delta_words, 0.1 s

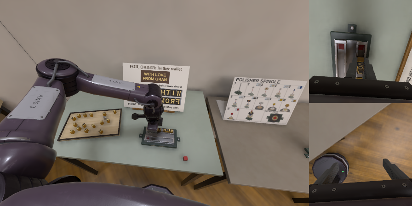R 659 566 -39, 0 100 0, 83 0 -56, 110. L -5 586 321, 1 99 12, 10 -12 99, 16. Base. Head 11 49. Camera 651, 0 75 66, 100 0 0

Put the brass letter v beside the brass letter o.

R right 0 L right 2 down 6 away 2 tipnear 5 tipleft 1 close 16 E499500
